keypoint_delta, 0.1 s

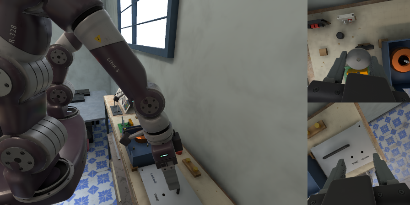R 63 330 311, 31 95 1, 6 -1 -100, 62. L -60 381 771, 32 94 13, 8 11 -99, 52. Base. Camera 1336, 2 38 93, 100 -5 0

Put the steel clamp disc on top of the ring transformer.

R500500500 L520494446462507489507508473 B500500500
